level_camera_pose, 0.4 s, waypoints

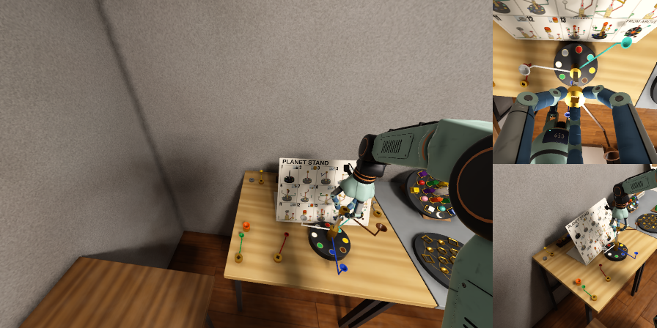R 348 509 401, -1 100 0, 85 1 -53, 27, tips 0 -22 146, 19 11 146, -18 10 146. Base. Camera 733, 0 61 79, 100 0 0
R587627350499600500585501447027t500500500i500500500m500500500 B500500500

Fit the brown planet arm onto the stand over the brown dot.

R587628351503600500586497450012t500507497i490494496m510495496
